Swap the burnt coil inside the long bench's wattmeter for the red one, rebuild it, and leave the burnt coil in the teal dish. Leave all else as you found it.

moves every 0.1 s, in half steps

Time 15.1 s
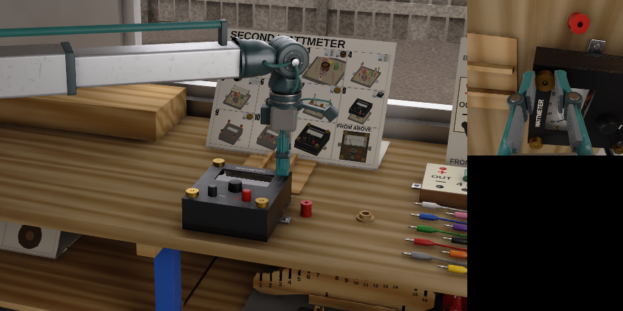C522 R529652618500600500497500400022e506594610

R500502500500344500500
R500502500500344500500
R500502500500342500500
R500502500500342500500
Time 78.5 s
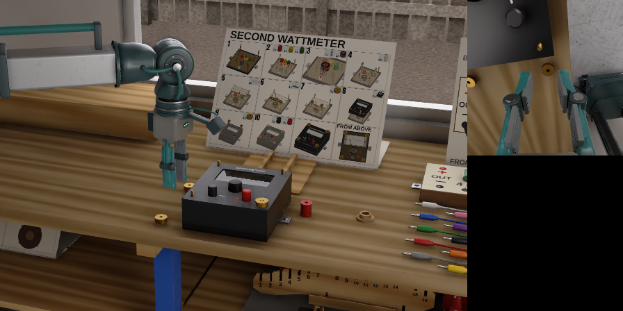C522 R478646592500600500449500414029e452590587

R605448465500634500500
R614468465500634500500
R619484463499634499500
R621494461499634499500
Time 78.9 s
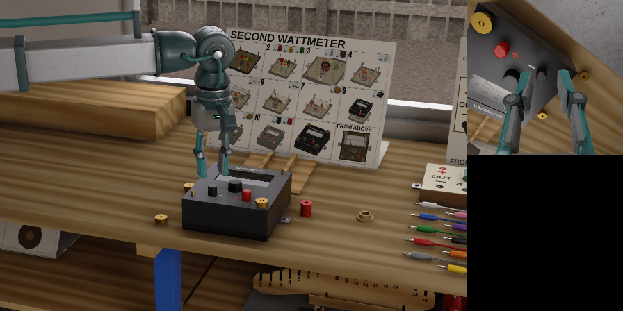C522 R497640587500600500404500473029e470584582

R618506461499634499500
R611516462501634499500
R590532472501634499500
R564544480499634499500
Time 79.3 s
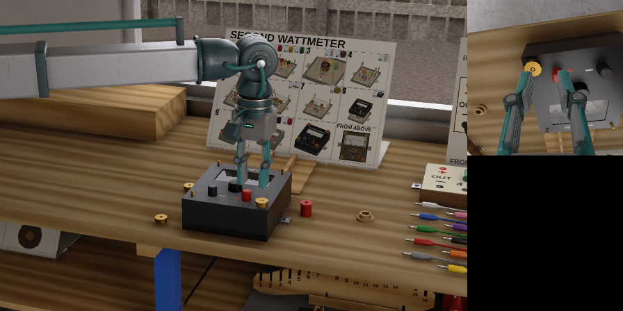C522 R513642581500600500408500539030e489586577

R534548489499634499500
R516546496499626499500
R504536499500590500500
R500526500500550500500
